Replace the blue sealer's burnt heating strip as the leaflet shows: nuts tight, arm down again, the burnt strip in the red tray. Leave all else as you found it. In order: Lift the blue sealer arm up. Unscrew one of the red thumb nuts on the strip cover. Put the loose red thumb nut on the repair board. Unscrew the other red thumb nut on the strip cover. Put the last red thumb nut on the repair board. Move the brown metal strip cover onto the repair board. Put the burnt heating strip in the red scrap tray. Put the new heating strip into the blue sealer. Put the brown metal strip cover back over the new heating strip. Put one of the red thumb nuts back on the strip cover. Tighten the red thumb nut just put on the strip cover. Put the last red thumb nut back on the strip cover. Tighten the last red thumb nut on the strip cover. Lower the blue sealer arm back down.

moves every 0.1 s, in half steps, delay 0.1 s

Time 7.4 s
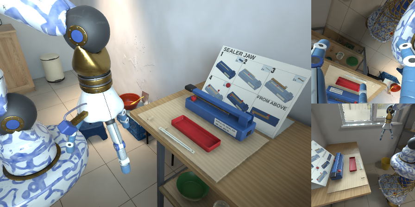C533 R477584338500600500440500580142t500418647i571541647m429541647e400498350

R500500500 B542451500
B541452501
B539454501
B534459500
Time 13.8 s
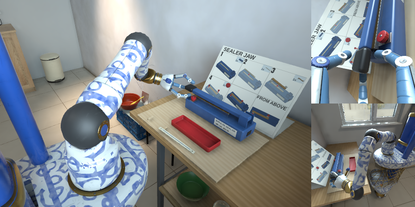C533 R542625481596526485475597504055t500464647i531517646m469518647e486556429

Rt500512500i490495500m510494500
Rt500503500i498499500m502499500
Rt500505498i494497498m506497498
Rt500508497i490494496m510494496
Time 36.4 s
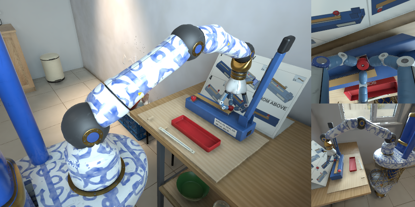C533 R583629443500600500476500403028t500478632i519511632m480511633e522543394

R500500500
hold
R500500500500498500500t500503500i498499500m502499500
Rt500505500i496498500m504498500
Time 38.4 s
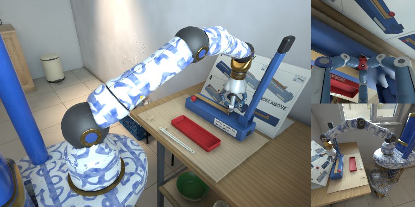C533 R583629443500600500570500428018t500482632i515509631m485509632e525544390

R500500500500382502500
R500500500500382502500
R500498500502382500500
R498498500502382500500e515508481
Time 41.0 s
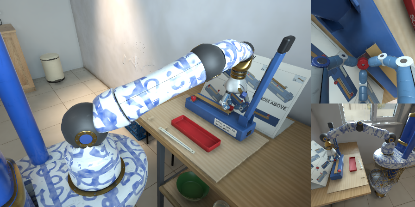C533 R583628443500600499414500552025t500479632i518510632m482510632e533552380

R500500500500548500500i501501501
R500498500500592500500
R500498500500612500500e494490504
R500498500500618500500
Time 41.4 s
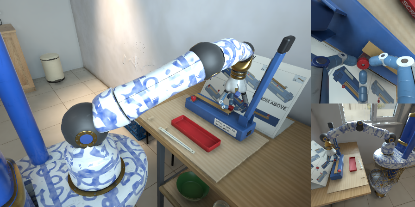C533 R583628443500600500438500578028t500477632i519511633m481511633e532551381

R500498498500618500500
R500498500500618500500
R500500500500618500500
R500500500498618500500e491494511
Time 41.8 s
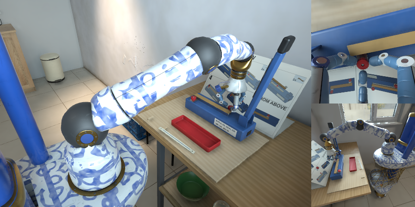C533 R583628443500600500521500598028t500477632i519511633m481511633e530548383

R500498498498616500500
R500498498500616500500
R500498500500616500500
R500500500500618500500
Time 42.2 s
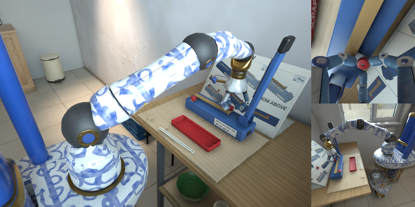C533 R583628443500600500589500546028t500477632i519511633m481511633e528546386

R500502500500618500500
R500500500500618500500e493494508
R500500500500616500500
R500500498500616500500
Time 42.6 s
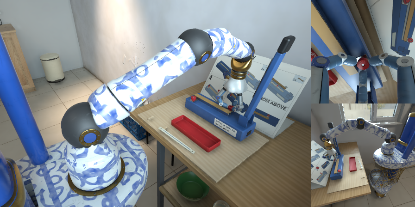C533 R583628443500600500591500460028t500477632i519511633m481511633e526545389

R500500500498616500500
R500500500498616500500
R500502500500618498500
R500500500500608498500
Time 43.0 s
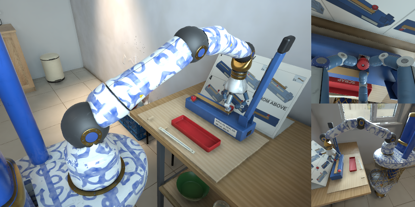C533 R583628443499600500527500404028t500477632i519511633m481511633e523544392

R500500500500568500500e496500504
R500500500500524500500
hold
hold
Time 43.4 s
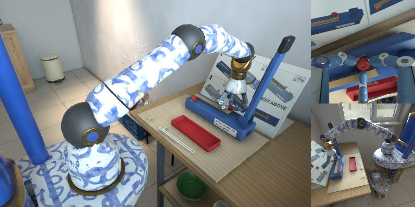C533 R583629443500600500474500403028t500477632i519511633m481511633e522543394

Rt500503500i498498500m502499500
Rt500506500i496497500m504498500
Ri496497500
Rt500504500i496498500m504498500
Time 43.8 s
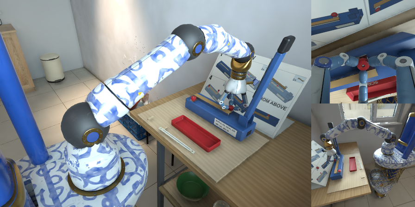C533 R583629443500600500475500403022t500481633i517509633m483510633e522543394

Rt500502498i496498497m504497497
Rt500505495i491495493m509494493
Rt500508494i487493490m513492490
Ri488494492m512493492
R500498500500492500500
R500498500500452500500
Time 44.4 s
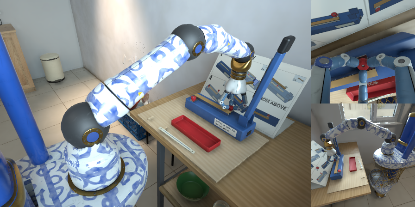C533 R583629443500600500476500403019t500482632i515508632m484509632e522543394

R500500500500408500500
R498500500500386500500i489493492
R498500500500382500500
R498500500500382500500
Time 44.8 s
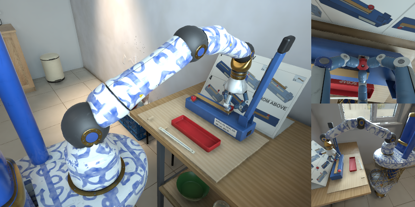C533 R583629443500600500542500409019t500482632i514509632m484508632e523543392

R500500500500384502500
R500500500500384502500e515512479
R500500498502382500500
R500498498502382500500i490492492m513495492
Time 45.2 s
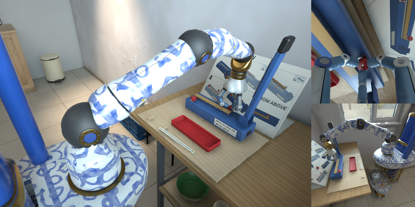C533 R583629443500600500597500476019t500482632i514509632m484508632e526545389

R500498500500384500500
R500500500500384500500
R500500500500382500500
R500500500500384502500
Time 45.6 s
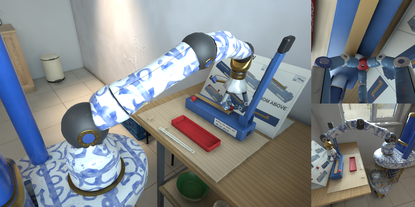C533 R583629443500600500580500559019t500482632i515509632m484508632e528546386

R500500500502382502500e515514483
R500500500502382500500
R500500500502382500500
R500498500500382500500
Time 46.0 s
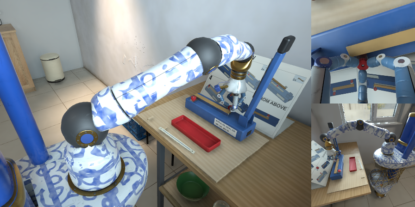C533 R583629443500600500505500600019t500482632i515509632m484508632e531549383

R502498500500382500500
R500500500500382500500e511518487
R500500500502392500500
R500498500502432500500
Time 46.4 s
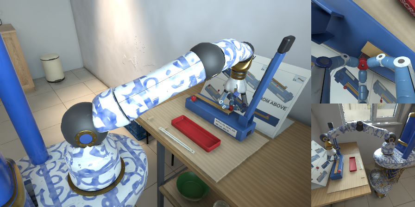C533 R583629443500600500426500567019t500482632i515509632m484508632e533551380

R500500502500476500500i490491492m513496492
hold
hold
Rt500506496i491494494m509496494
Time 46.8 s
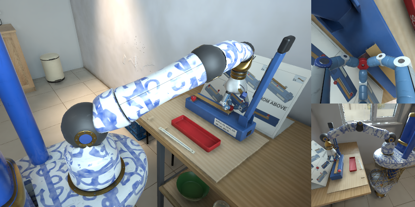C533 R583629443500600500414500551019t500482632i516508632m485509632e534552380

R500500500t500502499i497498498m503498498
Rt500499500i500501500m499500500
Ri501501500m498501500
Rt500498500i501501500m498501500
Rt500497500i502501500m498501500
Rt500497500i502502500m498501500
hold
R500498500500508500500
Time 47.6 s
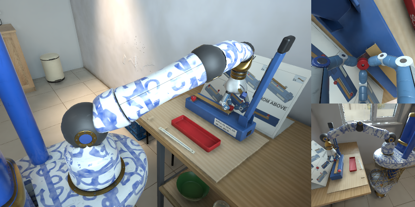C533 R583629443500600500414500551025t500478632i518510632m482510632e534552380

R500498500500548500500i501501500m499501500
R500498500500592500500
R500498500500612500500t500500501m499501501
R500498500498616500500
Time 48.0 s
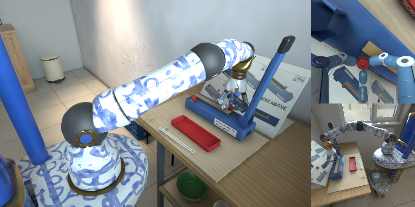C533 R583628443500600500438500578028t500478632i519511632m481511632e533551380

R500498500498618500500e493492508
R498498500500618500500
R500500498500618500500
R500498500500618500500
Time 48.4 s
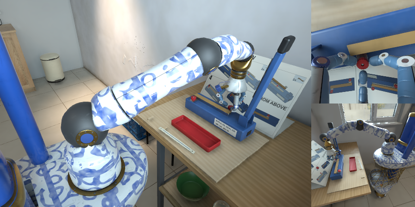C533 R583628443500600500532500595029t500478633i520511633m481512633e530548383

R500498500500618500500
R500500498500616500500
R500500500500616500500e493496510
R500500500500616500500
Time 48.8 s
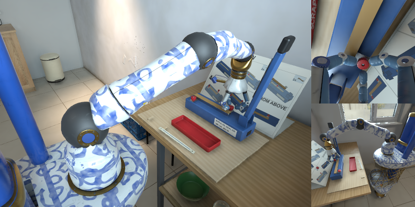C533 R583628443500600500589500545029t500478633i520511633m481512633e528546386

R500500500500618500500
R500500500500618500500
R500500500500618500500
R500500498500616500500
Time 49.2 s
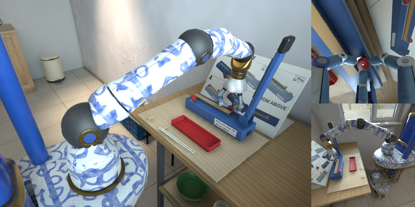C533 R583628443500600500591500459029t500478633i520511633m481512633e526545389

R500500498498616500500e491496513
R500500500498616500500
R500502500500616500500
R500500500500608500500
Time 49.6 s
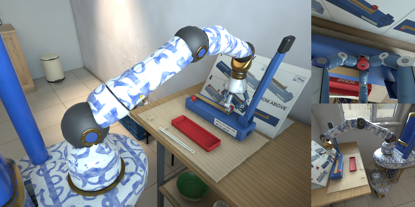C533 R583628443500600500527500404029t500478633i520511633m481512633e524544392

R500498500500568500500
R500500502500526500500
R500500500
hold
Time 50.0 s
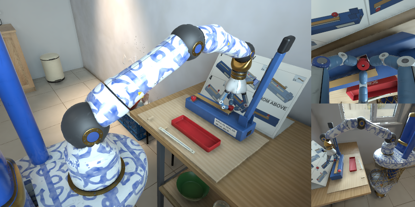C533 R583629443500600500474500403029t500478633i520511633m481512633e522543394

Rt500503500i498499500m503498500
Rt500505500i496498500m504497500
Rt500505500i496498500m505497500
Rt500504500i496497500
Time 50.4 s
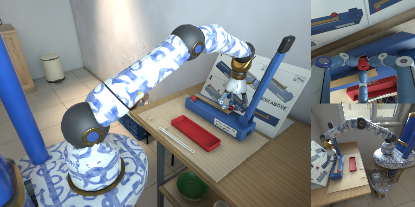C533 R583629443500600500475500403023t500481633i517510633m483510633e522543394

Rt500501498i498499498m503498497
Rt500503496i494496495m507496494
Rt500506495i492495493m510494492
Ri492496495m509495494
R500498500500492500500t500506497i492496496
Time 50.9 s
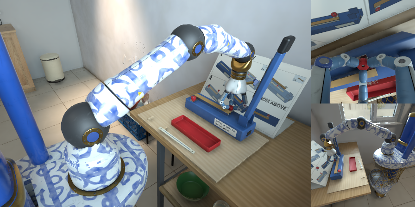C533 R583629443500600500475500403019t500482631i515509631m485509632e522543394

R500498500500450500500
R500498500500406500500
R500498500500386500500i491495495m510494494e515506481
R500500500500384500500t500507496i490494494m511493493
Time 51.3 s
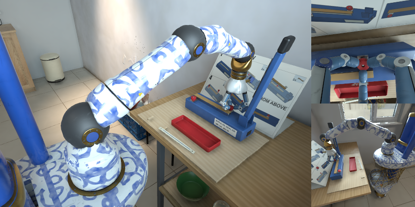C533 R583629443500600500511500401019t500483632i515509632m485509632e523543393

R500500500502384500500t500508495i489493492m513493491
R500500500502384500500t500509495
R500500500500382500500
R500500500500382500500m513492491
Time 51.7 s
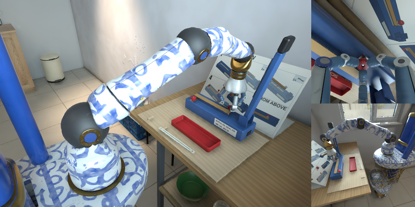C533 R583628443500600500583500445019t500483632i515508632m485509632e525544389

R500500500500382502500
R500500500500384502500e515514481
R500500500502384500500
R500500500502382500500
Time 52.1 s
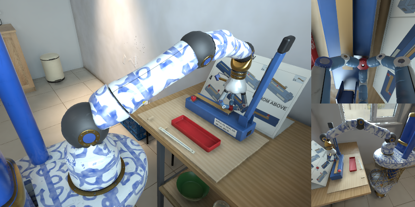C533 R583628443500600500595500530018t500483632i515508632m485509632e528546386

R500500500500382500500
R500500500500382500500
R500500500500384500500
R500500500500384500500
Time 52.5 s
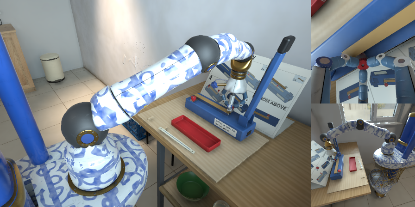C533 R583628443500600500537500593018t500483632i515508632m485509632e530548383

R500500500500382500500e513516485
R500500500500382500500
R500500500500384502500
R500500500500392500500
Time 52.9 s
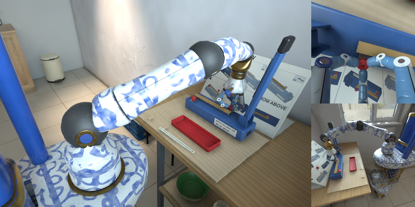C533 R583628443500600500451500587018t500483632i515508632m485509632e533551381

R500500500502432500500i487494491m512492491
hold
R500500500500496500500t500507496i489495493m510492493
Rt500506496i491496494m508493494
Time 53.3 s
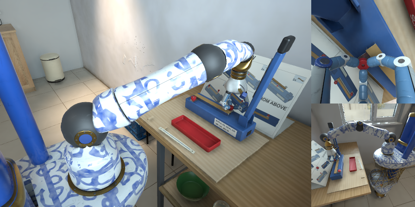C533 R583628443500600500414500551018t500483632i515508632m485509632e533552379

hold
Rt500504498i493497496m506495496
Rt500502499i498499499m502498499
Rt500499500i501500500m500501500
Ri501501500m499501500
R500500500t500498500i502501500m498501500
Rt500497500i502501500m498501500
Rt500497500i503502500m497501500
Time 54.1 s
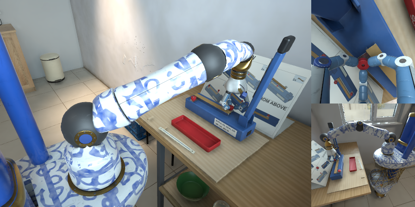C533 R583628443500600500414500551024t500480632i518509632m483510633e533552380

Ri502501500
Rt500499500i501501500m498501500
hold
R500500500500508500500
R500500500500550500500
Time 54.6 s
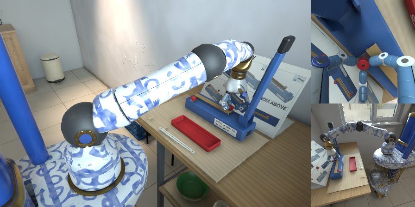C533 R583628443500600500414500551028t500478632i519511632m481511633e533552380

R500498500500594500500
R498498500500612500500e494490508
R500498500500616500500
R500498500500618502500
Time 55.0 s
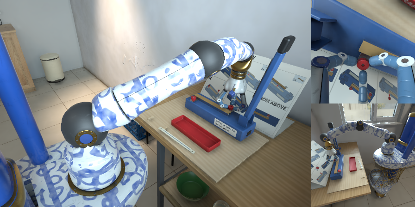C533 R583628443500600500456500590028t500478632i519511632m480511633e532550381

R500498500500618502500
R500498500498616500500e493494510
R500498500498618500500
R500500500500616500500
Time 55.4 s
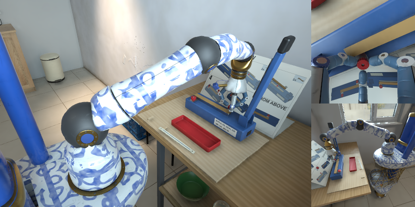C533 R583628443500600500542500591028t500478632i519511632m480511633e530548383

R500498500500616500500
R500498498500618500500
R500500500500618500500
R500500500500616500500
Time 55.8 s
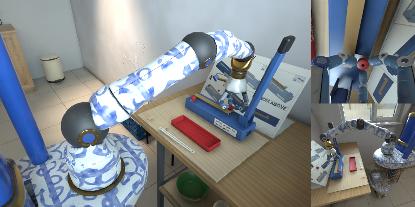C533 R583628443500600500597500524028t500478632i519511632m480511633e528546386

R500500500498616500500e491496511
R500500500498616500500
R500500500500618500500
R500500500500618498500
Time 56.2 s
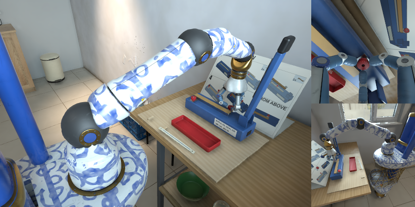C533 R583628443499600500581500441028t500478632i519511632m480511633e526545389

R500500498500618500500
R500502500498618500500
R500500500498608500500
R500500500500568500500e496498504
